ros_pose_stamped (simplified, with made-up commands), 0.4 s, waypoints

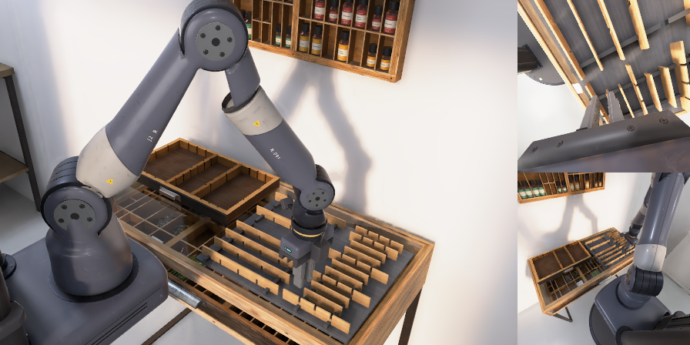R 350 -291 64, 0 1 -100, 99 -16 -1, 17. Base. Camera -343 -670 780, 70 50 -51, 60 -80 3
pose: {position: {x: 0.3497, y: -0.2912, z: 0.0640}, orientation: {x: -0.761, y: -0.649, z: -0.002, w: 0.005}}
gripper: {position: 0.0168}
base: {forward: 0.0000, left: 0.0000, turn_left: 0.000}

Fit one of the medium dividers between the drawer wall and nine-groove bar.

pose: {position: {x: 0.3259, y: -0.3363, z: 0.0585}, orientation: {x: -0.710, y: -0.704, z: 0.003, w: 0.004}}
base: {forward: 0.0000, left: -0.0001, turn_left: 0.000}
